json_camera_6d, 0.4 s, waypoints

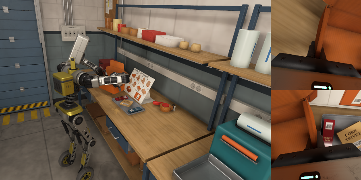R -174 0 1937, 21 71 67, 77 30 -57, 9. L -361 -71 2070, 21 71 67, 77 31 -56, 9. Base. Camera 890, 7 -91 -41
{"right": {"position": [-0.174, 0.000, 1.937], "rotation": [0.606, -0.634, 0.480, 0.766, 0.304, -0.566], "gripper": 0.009}, "left": {"position": [-0.361, -0.071, 2.070], "rotation": [0.606, -0.634, 0.481, 0.767, 0.305, -0.565], "gripper": 0.009}, "base": [0.000, 0.000, 0.000]}

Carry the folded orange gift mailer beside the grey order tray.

{"right": {"position": [-0.177, -0.002, 1.967], "rotation": [0.608, -0.633, 0.480, 0.765, 0.304, -0.567], "gripper": 0.000}, "left": {"position": [-0.364, -0.075, 2.100], "rotation": [0.604, -0.636, 0.480, 0.769, 0.307, -0.561], "gripper": 0.000}, "base": [0.000, 0.000, 0.000]}
